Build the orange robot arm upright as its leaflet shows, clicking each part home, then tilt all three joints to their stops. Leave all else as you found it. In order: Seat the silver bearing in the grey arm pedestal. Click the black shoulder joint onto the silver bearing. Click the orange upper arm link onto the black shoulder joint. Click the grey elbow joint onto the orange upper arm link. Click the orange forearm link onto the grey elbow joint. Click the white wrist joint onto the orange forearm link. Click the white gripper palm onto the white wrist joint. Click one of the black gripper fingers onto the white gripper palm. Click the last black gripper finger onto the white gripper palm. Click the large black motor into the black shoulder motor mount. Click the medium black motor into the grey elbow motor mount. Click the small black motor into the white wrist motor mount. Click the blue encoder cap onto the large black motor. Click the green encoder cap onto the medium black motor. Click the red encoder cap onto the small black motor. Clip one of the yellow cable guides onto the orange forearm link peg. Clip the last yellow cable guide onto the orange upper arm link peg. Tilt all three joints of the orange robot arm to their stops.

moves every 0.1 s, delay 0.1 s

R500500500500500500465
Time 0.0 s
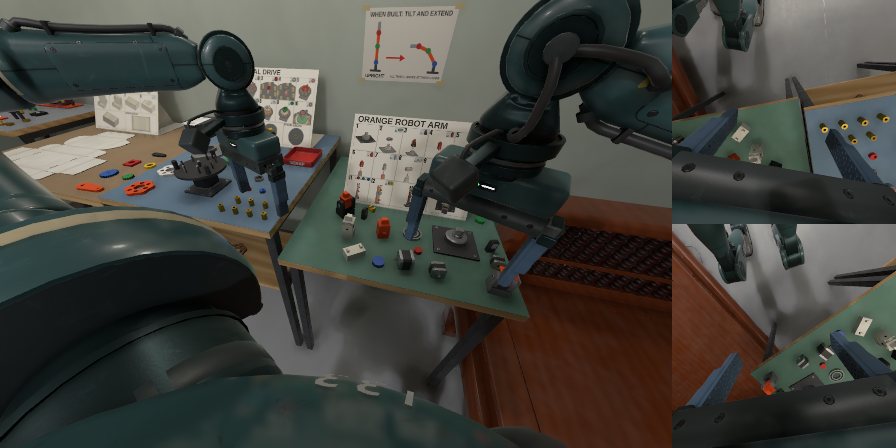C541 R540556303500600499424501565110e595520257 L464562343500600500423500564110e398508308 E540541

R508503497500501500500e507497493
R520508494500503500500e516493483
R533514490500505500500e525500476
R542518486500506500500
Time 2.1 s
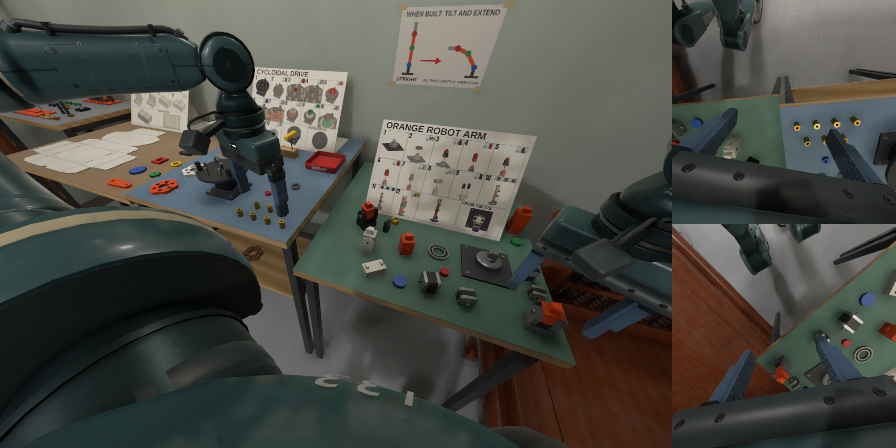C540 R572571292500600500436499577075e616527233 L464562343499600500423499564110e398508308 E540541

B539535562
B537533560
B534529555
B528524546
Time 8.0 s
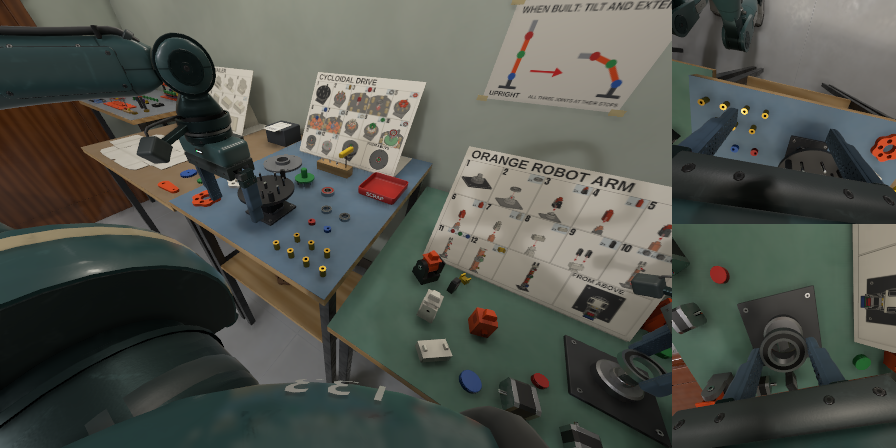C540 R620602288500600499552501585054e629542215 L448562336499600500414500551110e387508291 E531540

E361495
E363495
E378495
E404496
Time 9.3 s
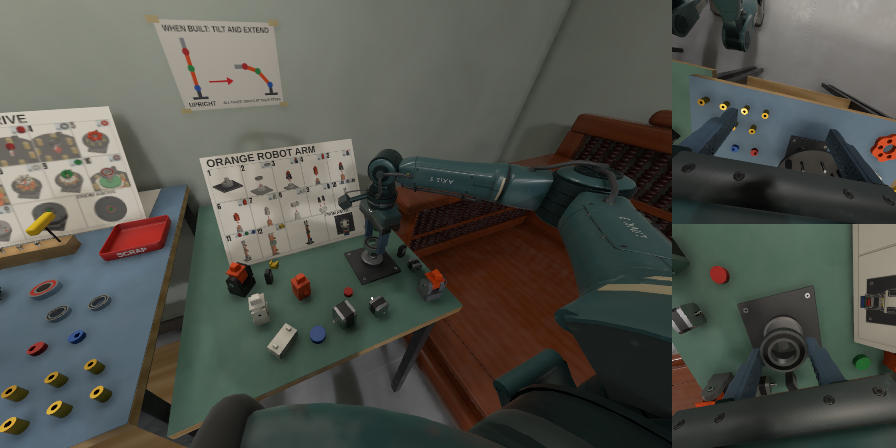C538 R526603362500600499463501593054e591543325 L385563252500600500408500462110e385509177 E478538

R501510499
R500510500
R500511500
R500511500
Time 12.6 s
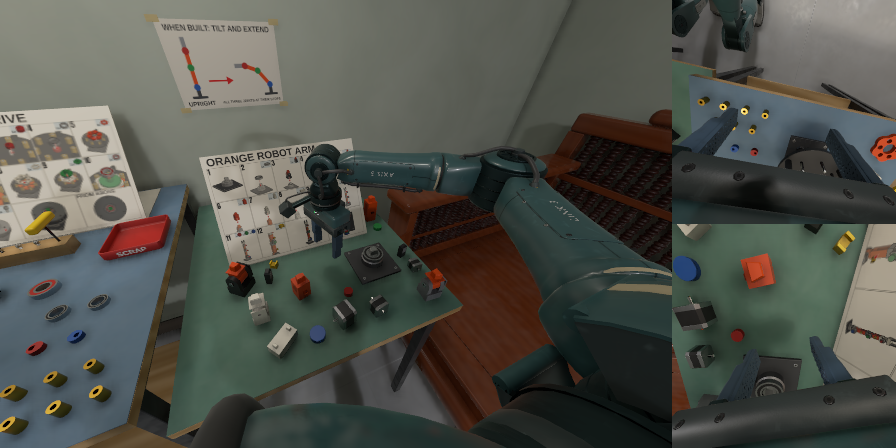C538 R493597353501600499433501574063e567541334 L385562252500600500408499462110e385509177 E478538

R448493488500485500500
R448493488500485501500
R447494487500484501500
R448495487500484500500
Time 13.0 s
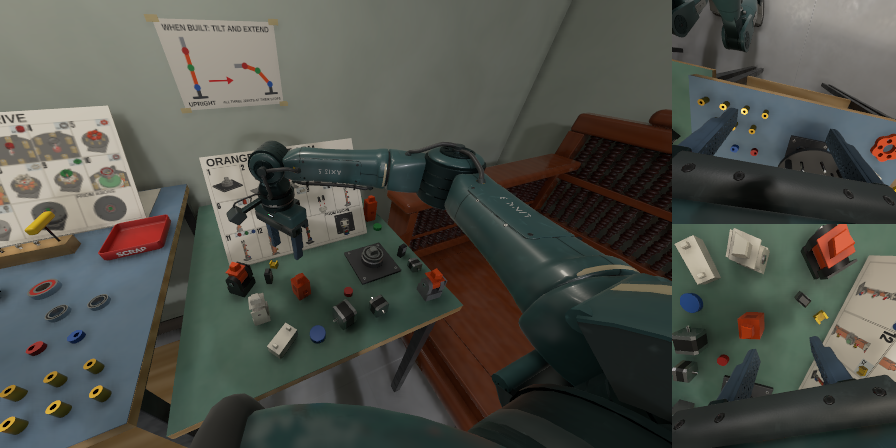C538 R469594348501600499417501556063e545540335 L385562252499600500408499462110e385509177 E478538

R449497487500485500500
R450500488500485501500
R461503490501488501500
R474505493501492500500
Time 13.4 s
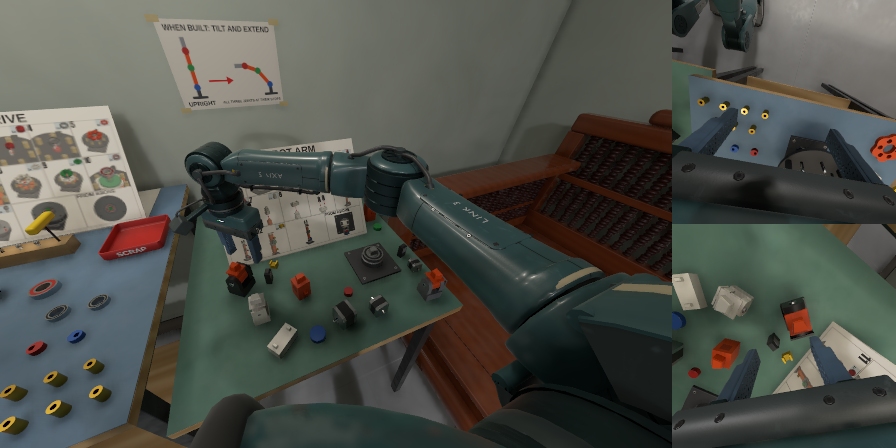C538 R447593342501600499406502535063e522539330 L385562252500600500408499462110e385509177 E478538

R487504497500496500500
R496502500
hold
hold
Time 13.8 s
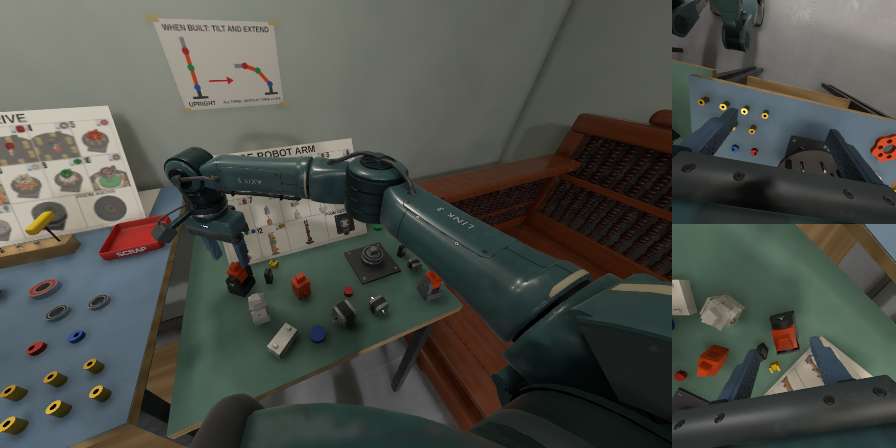C538 R442595341502600499405502530063e514540326 L385562252500600500408499462110e385509177 E478538

hold
hold
R500514500
R500528500
R500533501
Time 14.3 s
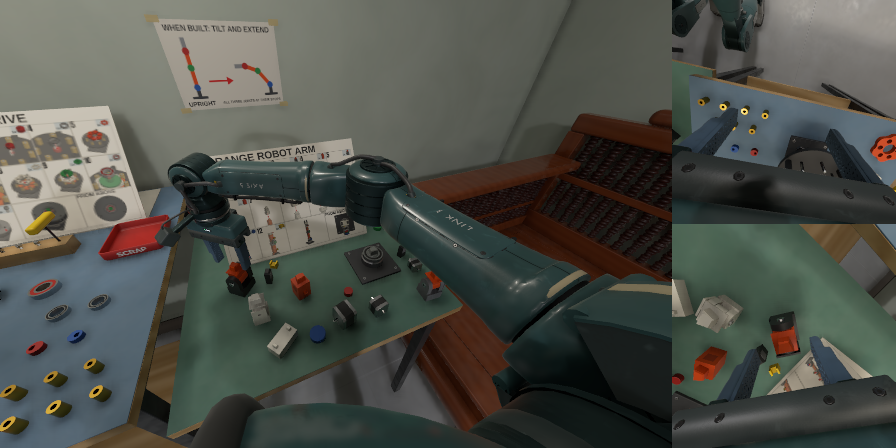C538 R442599341501600499405502530063e514541326 L385562252500600500408500462110e385509177 E478538

R500532501501500501500
R500532500
R501530501
R500522500
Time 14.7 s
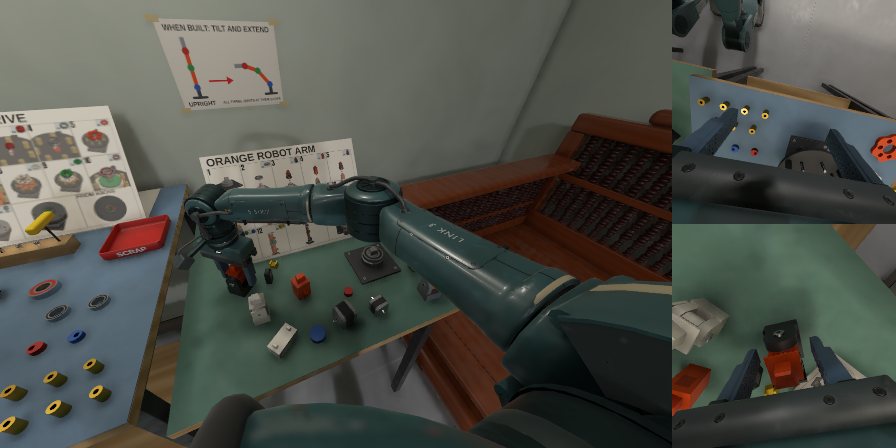C538 R442614341501600500405501530063e514548326 L385562252500600500408500462110e385509177 E478538

R500514500500500500460
R500507500500500500460
R500502500500500500460
R500500500500500500460
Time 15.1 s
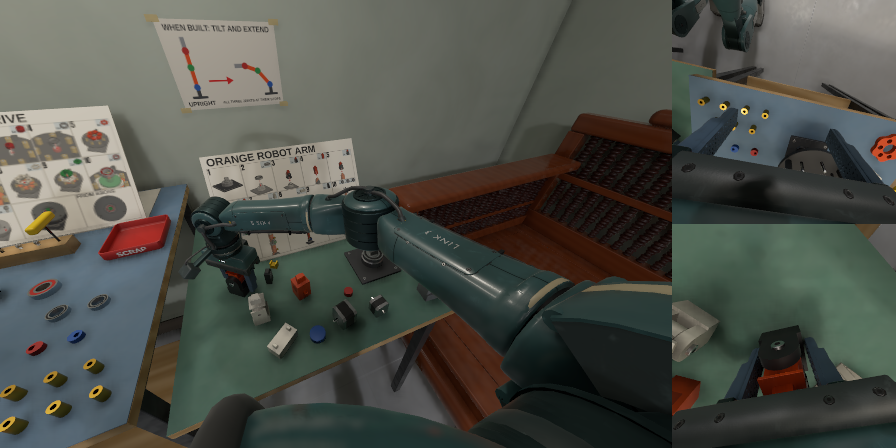C538 R442619341501600500405501531047e514552325 L385562252500600500408500462110e385509177 E478538

R500499500500500500460
R500499500500500500490
R500497500500500500490
R500485500500500500490
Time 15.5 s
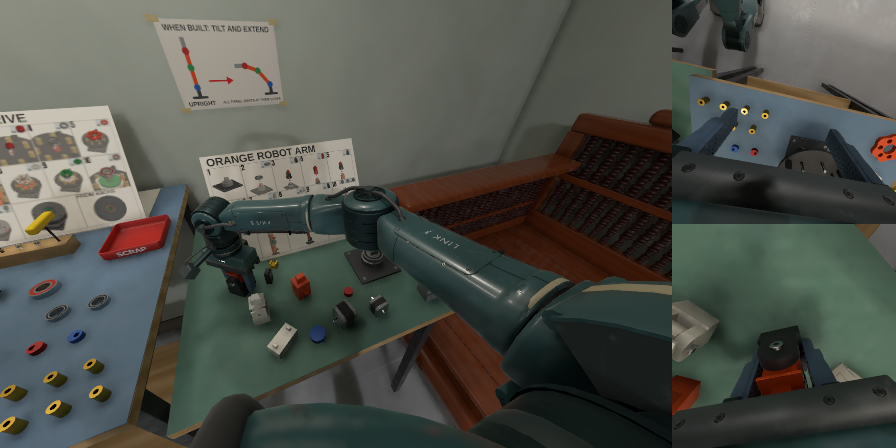C538 R442619341501600500405501530043e514552325 L385562252500600500408500462110e385509177 E478538

R502471500500502500500
R511461503500512500500
R521458505500523500500
R528465507500529500500
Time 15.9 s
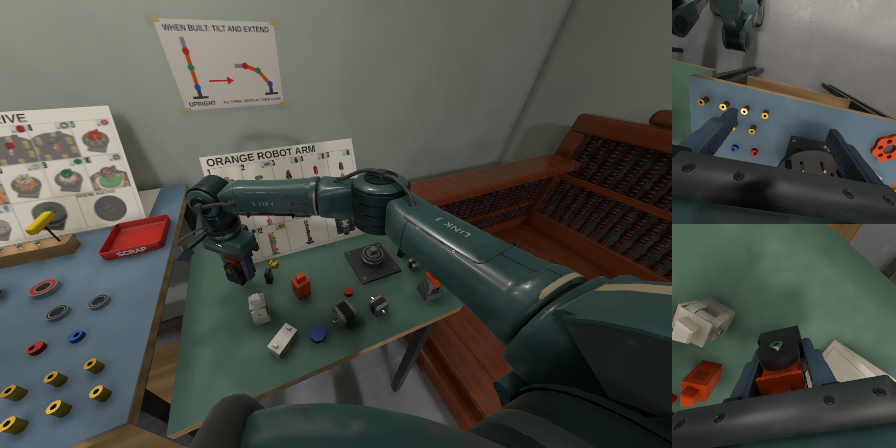C538 R445605342501600500409500542043e517546327 L385562252500600500408500462110e385509177 E478538

R533474508500533500500
R537484509499534500500
R539491510499534500500
R542496510500535500500
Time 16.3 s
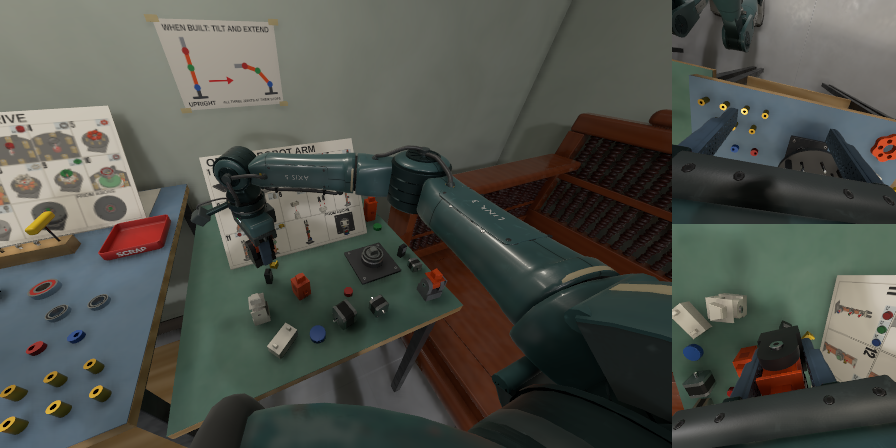C538 R461595346501600500441500581043e532540333 L385562252500600500408500462110e385509177 E478538

R542500510500534500500
R542503511499534500500
R543504511499534499500
R544503511500535499500
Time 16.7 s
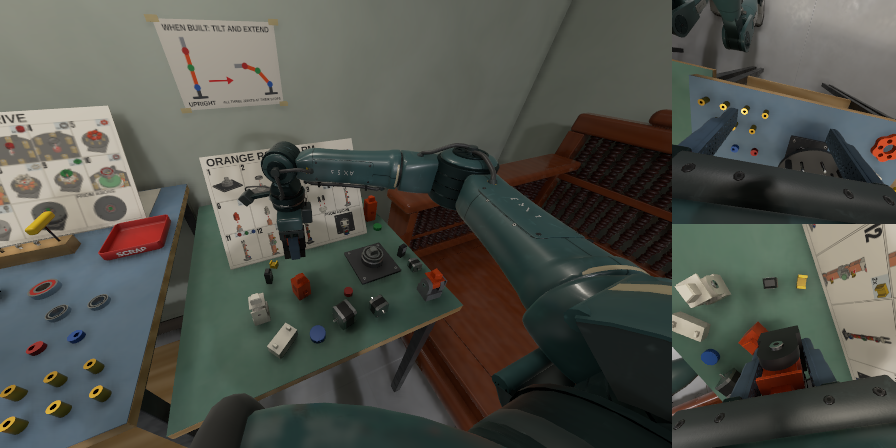C538 R479595350501600500490500599043e550540336 L385562252500600500408500462110e385509177 E478538

R544503510500535500500
R543503510500534500500
R543503510499534499500
R544503510499535499500e536497490
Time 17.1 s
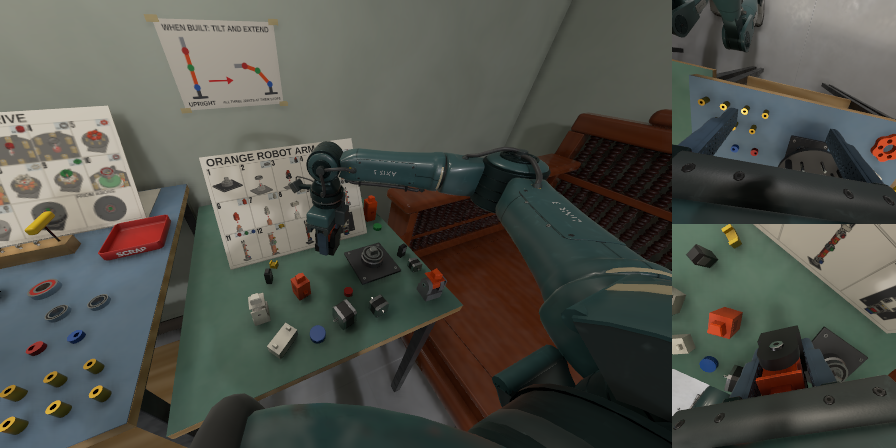C538 R499597355501600500542500591043e568541334 L385562252500600500408500462110e385509177 E478538

R543504510500534500500
R543505511500534500500
R541507511500533500500
R533507509500526500500
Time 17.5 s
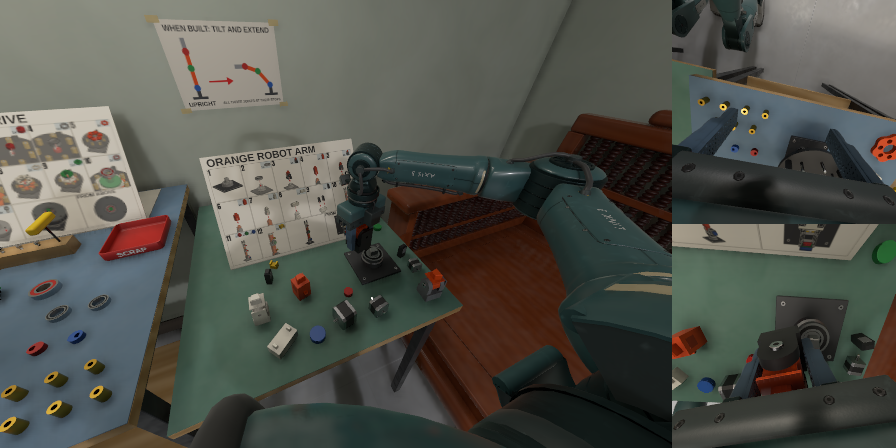C538 R518599359501600499582500557043e583541329 L385563252500600500408500462110e385509177 E478538

R522505506500517499500
R511504503500509499500
R503503501
R500502500
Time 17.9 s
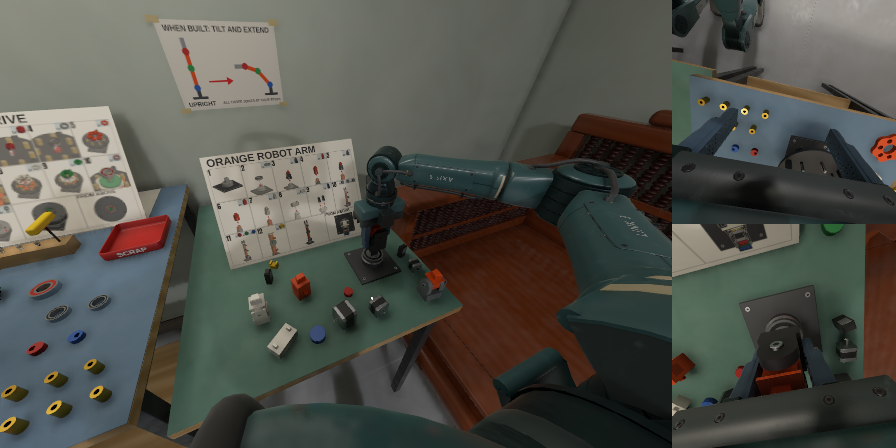C538 R526602361501600499593499537043e590542325 L385563252500600500408500462110e385509177 E478538

hold
hold
hold
R500502499
R501505498501500501500
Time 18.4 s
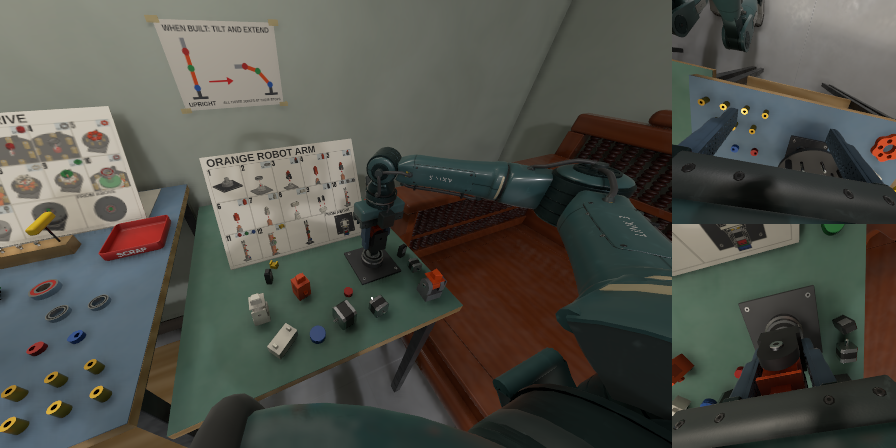C538 R526602361502600499593499537043e590543325 L385563252500600500408500462110e385509177 E478538

R501505499
R500504500
R500507500
R500510500
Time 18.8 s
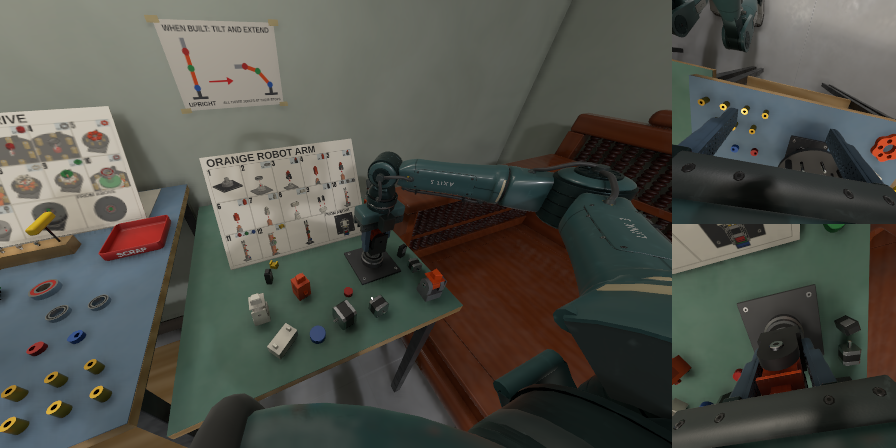C538 R527604361501600500593499537043e591543324 L385563252500600500408500462110e385509177 E478538

R500511500
R500511500
R500512500
R500513499
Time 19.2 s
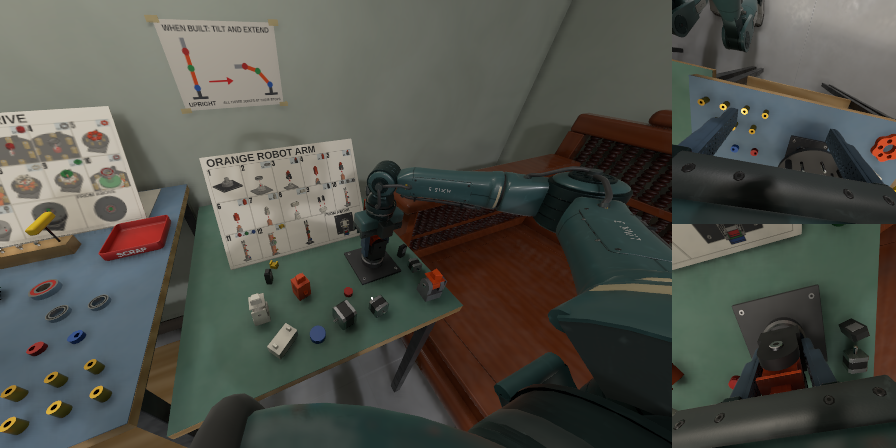C538 R527609361501600500593499537043e591545324 L385563252500600500408500462110e385509177 E478538

R500515499
R500516499
hold
R500515499
R500508499
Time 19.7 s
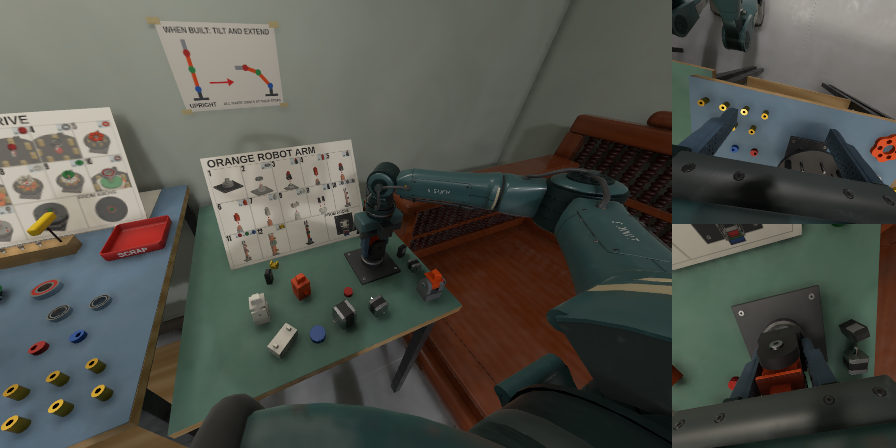C538 R527609362501600500593499537044e591546325 L385563252500600500408500462110e385509177 E478538

R500501499
R500499499
hold
hold
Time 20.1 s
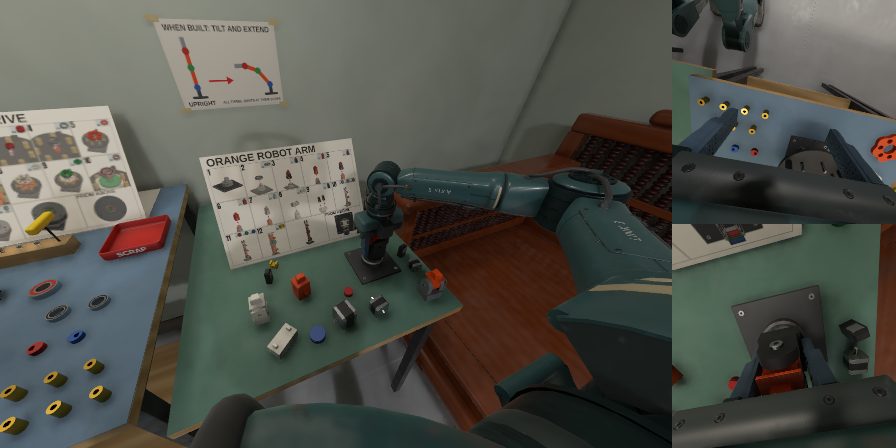C538 R527609361501600500593499537043e591545324 L385562252500600500408499462110e385509177 E478538

hold
R500499499499500500512
hold
hold
hold
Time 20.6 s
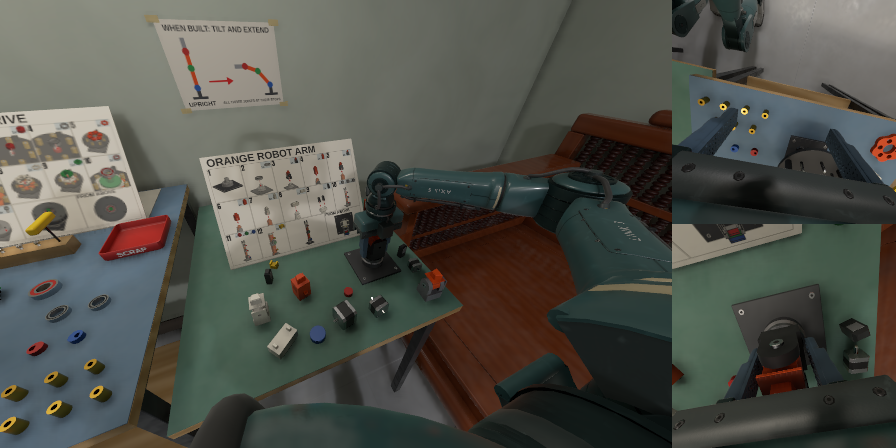C538 R527609361501600500593499537055e591545324 L385562252500600500408500462110e385509177 E478538

R500492500
R500478500
R500463500
R500452500e500481501
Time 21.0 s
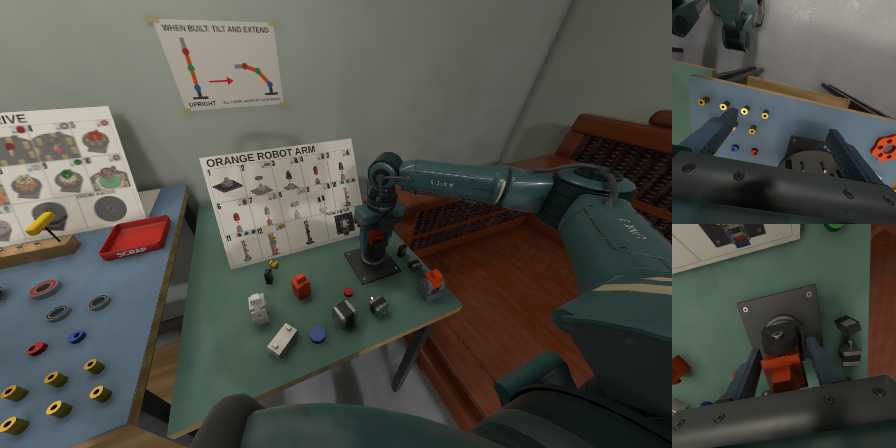C538 R527602361501600499593500537055e591544324 L385563252500600500408499462110e385509177 E478538

R501448504501495499500e498479501
R501453509502487500500e496483502
R501467513503479500500e497488501
R501482518505471499500
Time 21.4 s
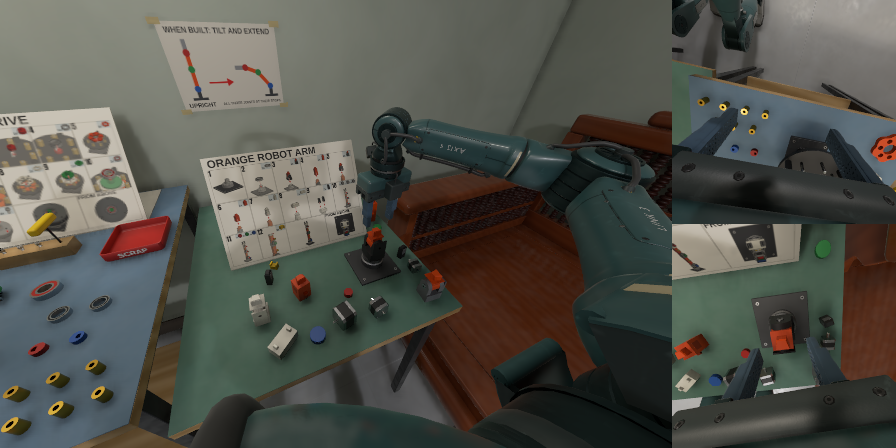C538 R527582364500600502587499549055e591537325 L385563252500600500408500462110e385509177 E478538

R501492521506467498491
R501494522506466498500
R501494521506466498500
R501494521506466497500
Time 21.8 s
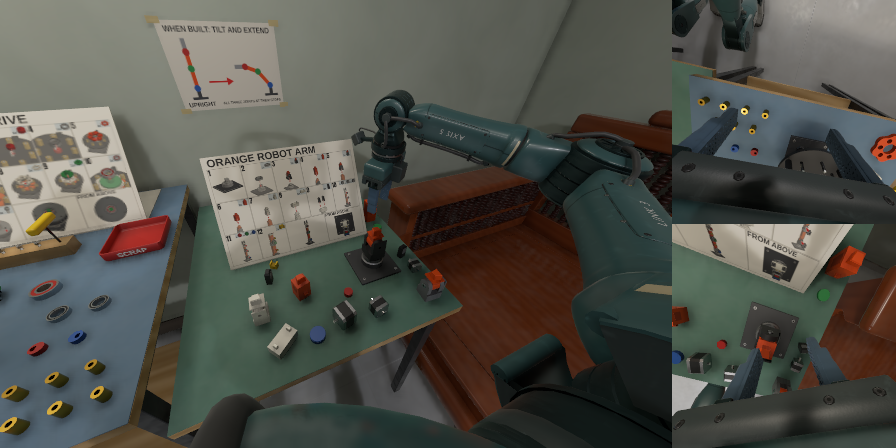C538 R527577373499600510553492585055e589534326 L385563252500600500408500462110e385509177 E478538

R501494521507466496500
R501493521507466496500
R502493521507467496500
R502493521507467495500
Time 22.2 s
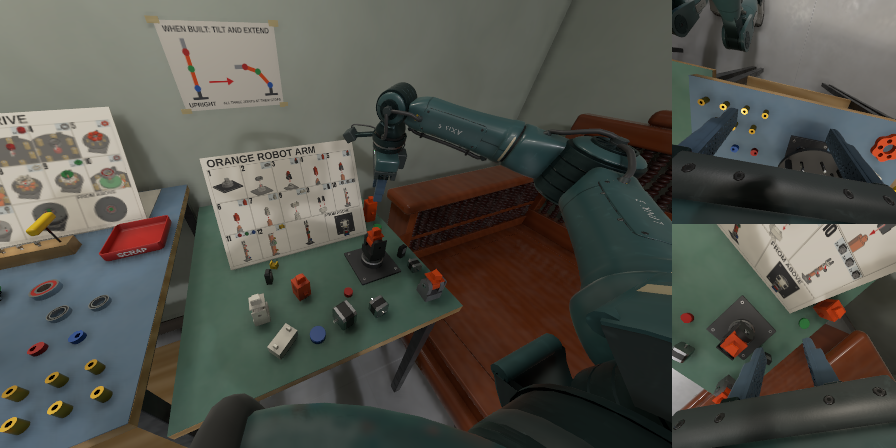C538 R528574382497598518503482598046e587534326 L385563252500600500408500462110e385509177 E478538

R501493521508466494500
R501493521508467494500
R501493521508468493500
R501493520508468492500e497496501
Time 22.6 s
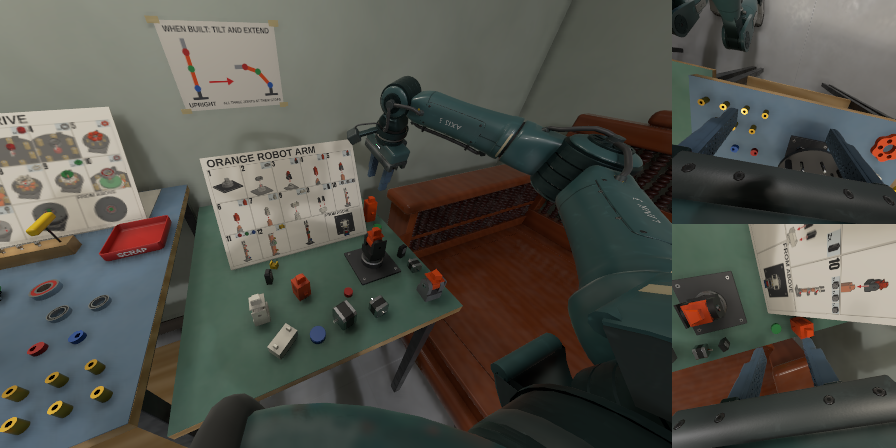C538 R529571391494596527453473584046e586533327 L385563252500600500408499462110e385509177 E478538

R501493520508468491500e496493501
R501493521509468491500e497497501
R501493522509468491500e496500502
R501494521509468490500e495499502
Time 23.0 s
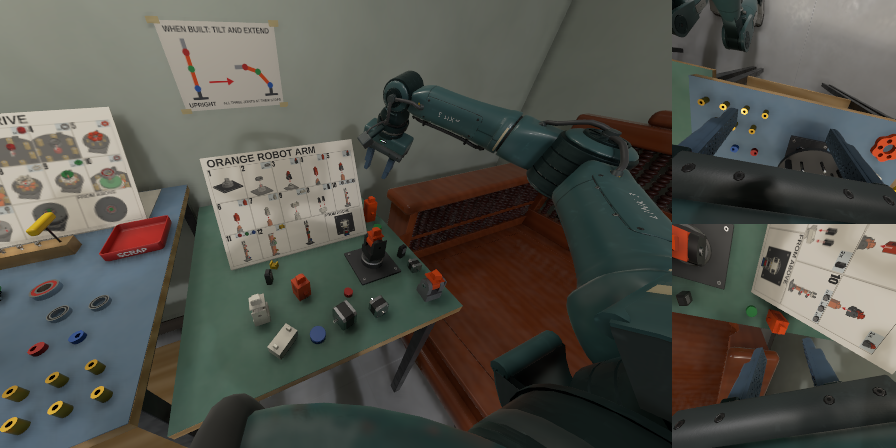C538 R529568401491593535416474548046e584532328 L385563252500600500408500462110e385509177 E478538

R500495521510468490500
R501495520510468490500
R502498521510468489500
R501502521510469488500
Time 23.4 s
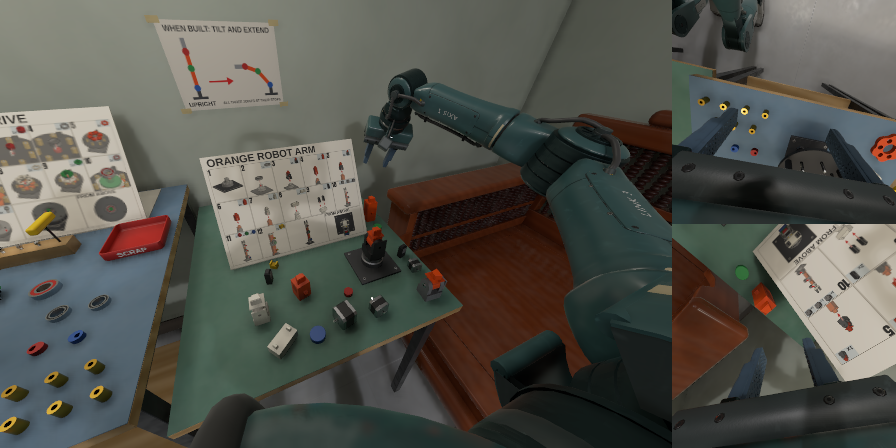C538 R530566410485590542401485498046e582531328 L385563252500600500408500462110e385509177 E478538

R500515517509474489500
R500535512507483493500
R501543506504491496500
R500535502
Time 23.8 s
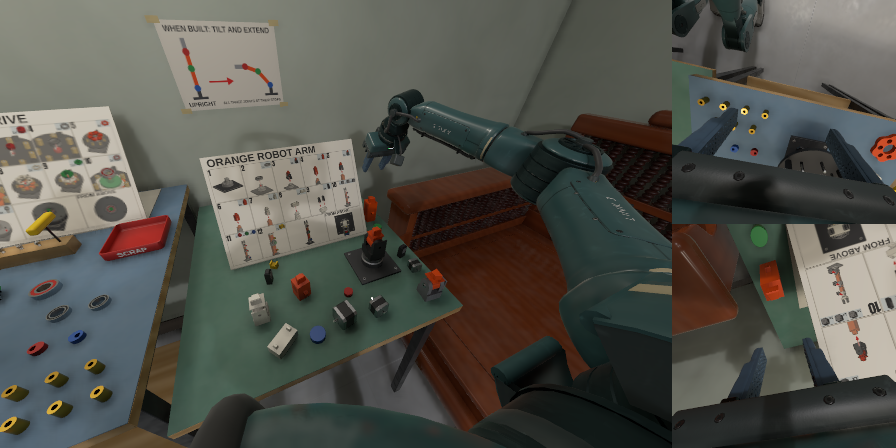C538 R530576416482587546406500465046e581535329 L385563252500600500408500462110e385509177 E478538

R499522500
R500509500
hold
hold
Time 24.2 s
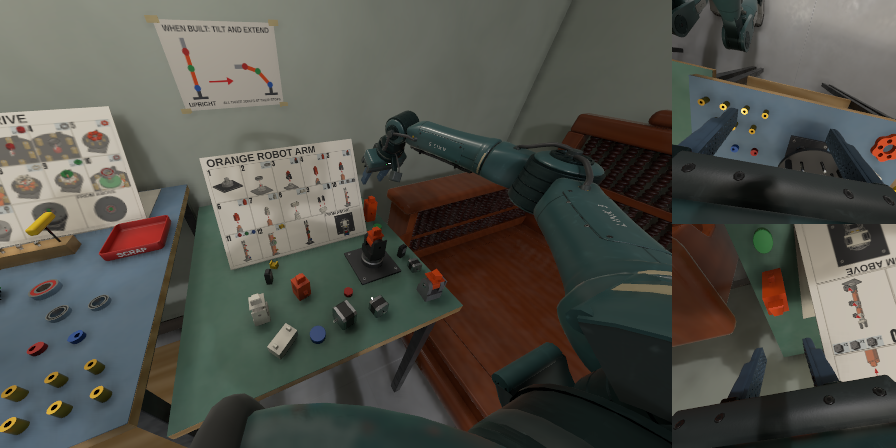C538 R530584417482587547407501463046e582539329 L385563252500600500408500462110e385509177 E478538

hold
R500513500
R500526500
R500531500499500500500
R500529500
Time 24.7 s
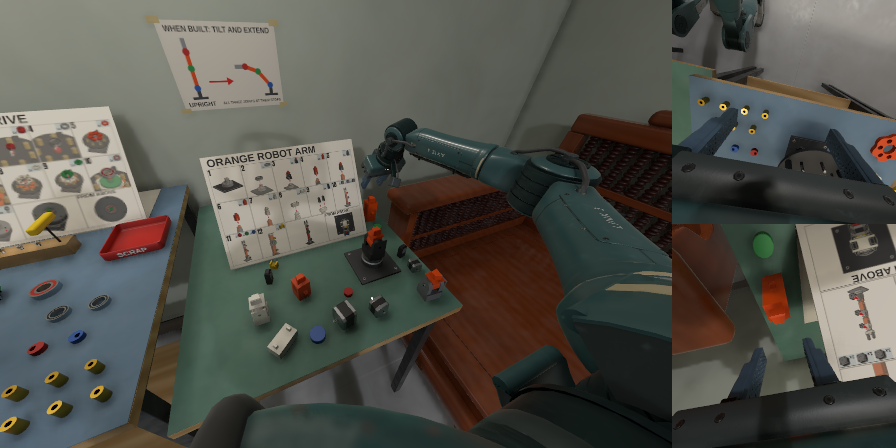C538 R530590417482587546407501463046e582542329 L385563252500600500408500462110e385509177 E478538

R500529500
R501529500
R501521500
R501513500500500500460
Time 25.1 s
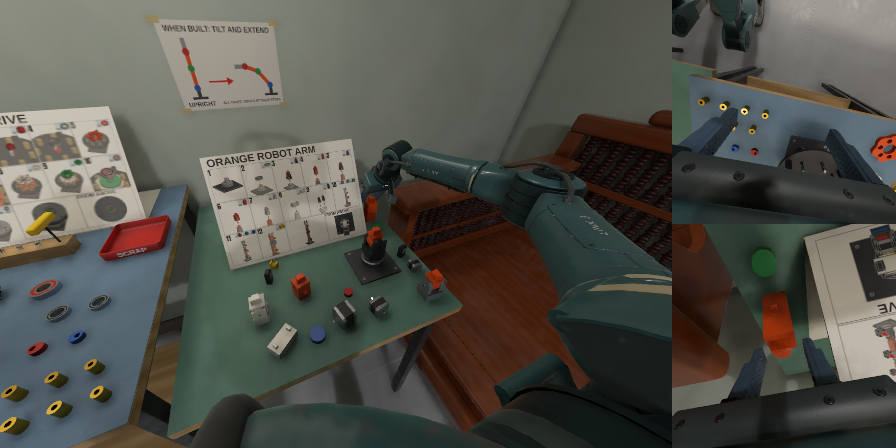C538 R530603417482587546407501463046e581547329 L385563252500600500408500462110e385509177 E478538

R500506500500500500460
R500502500500500500460
R500500500500500500462
hold
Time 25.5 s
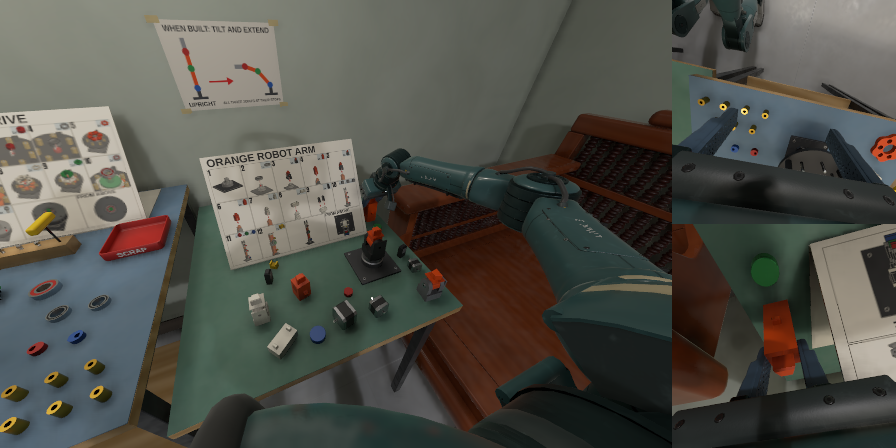C538 R530606417482587546407501463033e580548329 L385563252500600500408500462110e385509177 E478538

hold
R500498500
R500487500
R500475500
R500472499
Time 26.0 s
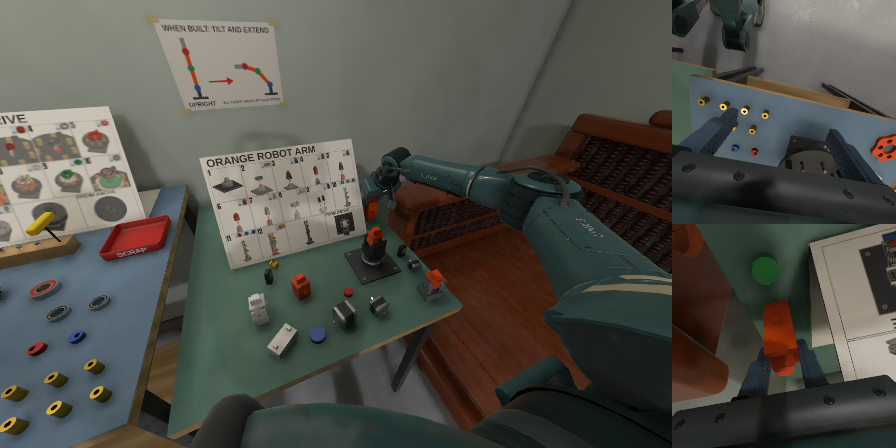C538 R530604417482587546407501463032e581547329 L385563252500600500408499462110e385509177 E478538

R500477500
R500487500
hold
hold
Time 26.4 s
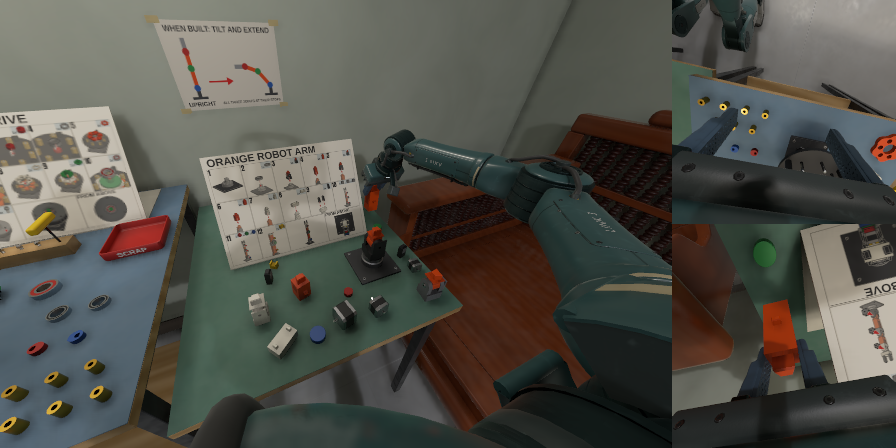C538 R530595417482587546407501463032e582544329 L385563252500600500408500462110e385509177 E478538

hold
R500498500e500496500 L500498500
R500494500e499490500 L500494500e500493500
R500487500e499485500 L500487500e500487500
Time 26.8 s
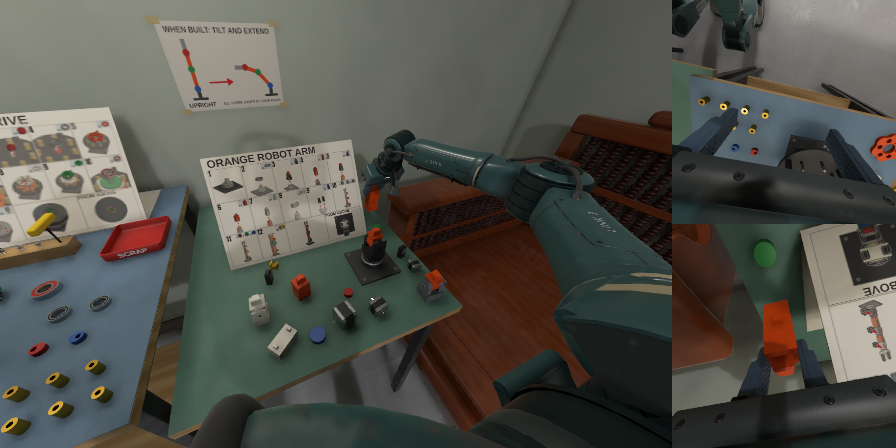C538 R530595417482587546407501463032e582544329 L385563252500600500408500462110e385509177 E478538

R500481500e499481500 L500481500e500482500
R500475500e500478500 L500476500e500478500
R500473500e500476500 L500473500e501477500
R500477500e500478500 L500477500e501479500
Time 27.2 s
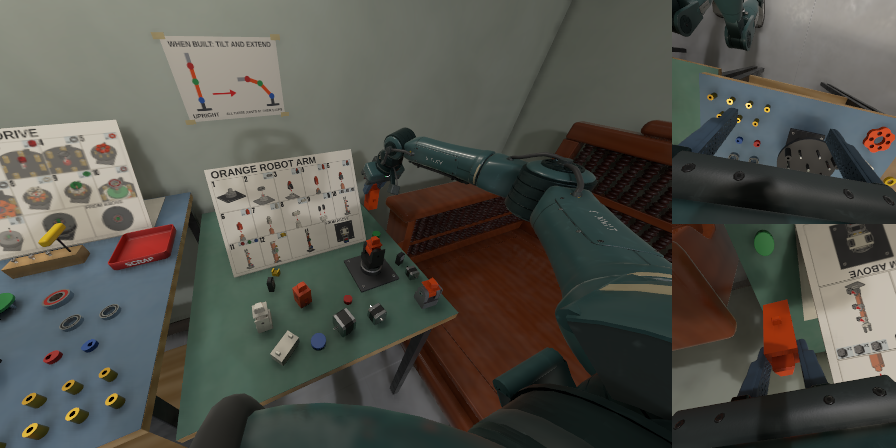C538 R530593417482587546407501463032e582544329 L385562252500600500408499462110e385510177 E478538

R500482500e500481500 L500482500e500482500
R500482500e500482500 L500482500e499482500
R499480500e500480500 L500480500e500480500
R500481500e500481500 L500481500e500481500
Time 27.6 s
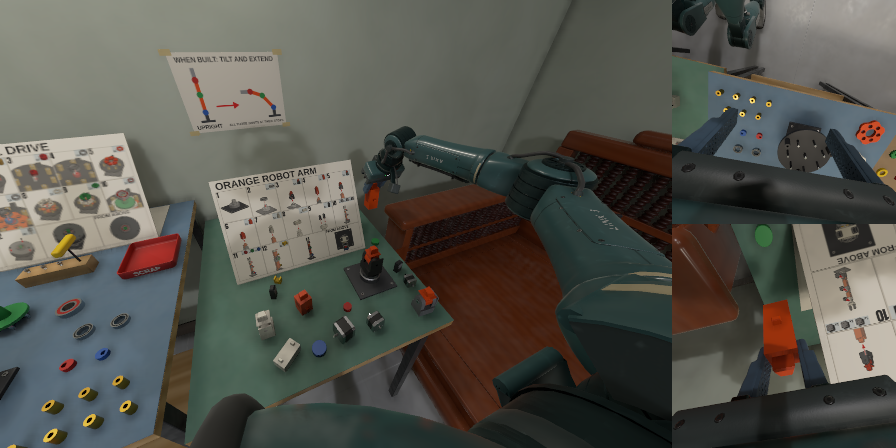C538 R530593417482587546407501463032e582543329 L385561252500600500408500462110e385510177 E478538

R500481500e500482500 L500482500e500481500
R500481500e500481500 L500481500e500480500
R500480500e500480500 L500480500e500480500
R500481500e500480500 L500481500e500481500
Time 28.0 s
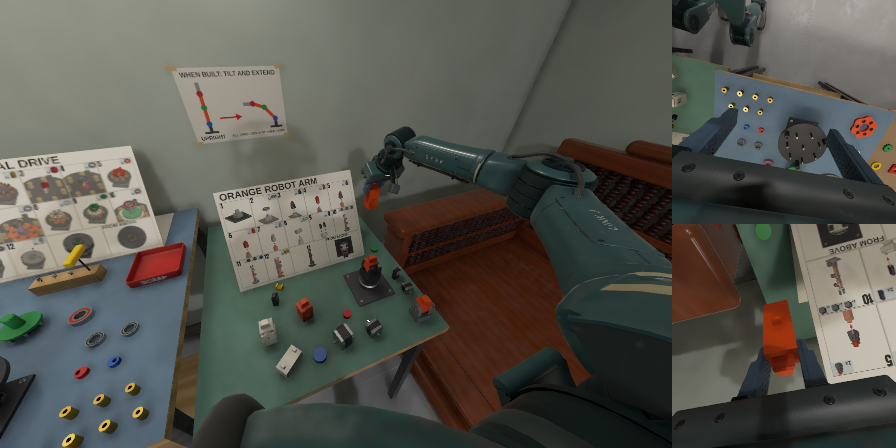C538 R530593417482587546407501463032e582544329 L385561252500600500408499462110e385510177 E478538

R500483500e500482500 L500484500e500482500
R500487500e500484500 L500488500e499483500
Re500491500 Le499490500
L500499500
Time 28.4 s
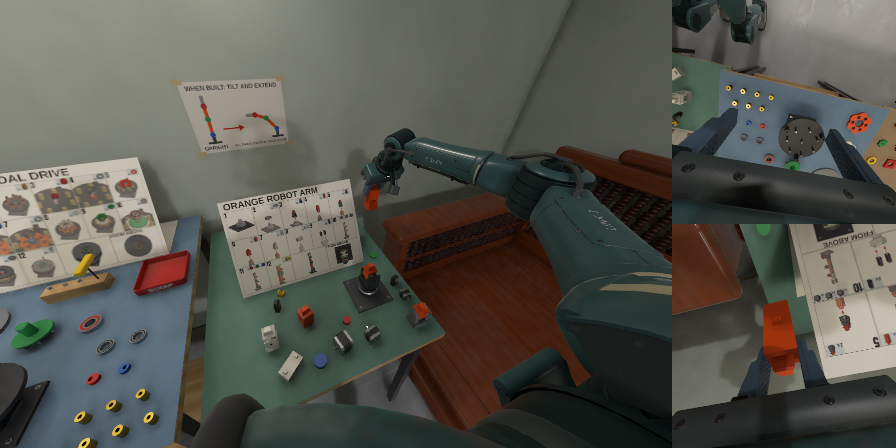C538 R530595417482587546407501463032e582544329 L385563252500600500408500462110e385510177 E478538

hold
hold
hold
R498501485
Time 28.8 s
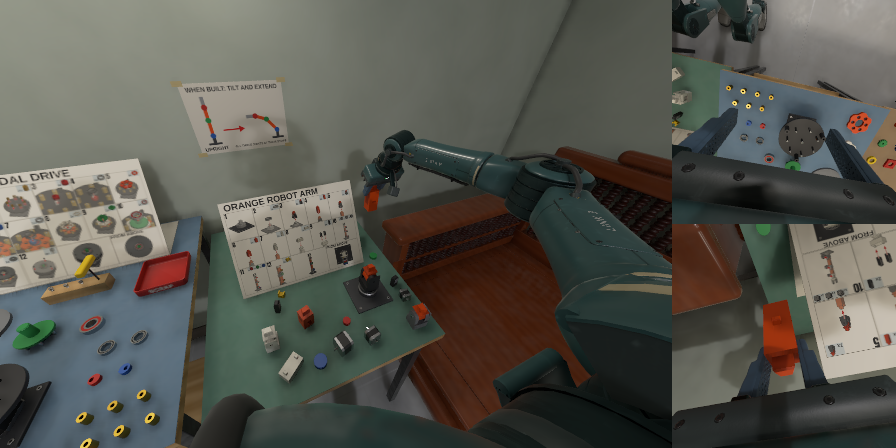C538 R530595417482587546407501463032e582543329 L385563252500600500408500462110e385509177 E478538

R497503468
R497505453
R496506444
R495507440
